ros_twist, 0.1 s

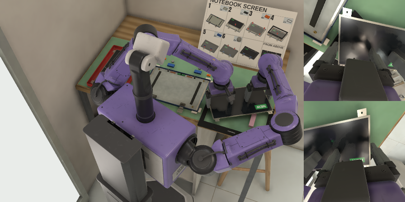R 556 -205 53, -4 3 -100, 74 -67 -5, 94. L 426 -88 50, 4 -3 -100, 75 -66 5, 94. Base. Camera -424 -513 1228, 44 44 -78, 65 -75 -6

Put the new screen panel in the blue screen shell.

right_twist: {linear: {x: -0.060, y: 0.010, z: -0.021}, angular: {x: -0.06, y: 0.04, z: 0.29}}
right_gripper: {position: 0.094}
left_twist: {linear: {x: -0.097, y: -0.031, z: -0.020}, angular: {x: -0.01, y: 0.00, z: 0.26}}
left_gripper: {position: 0.094}
cmd_vel: {linear: {x: 0.000, y: 0.000}, angular: {z: 0.00}}
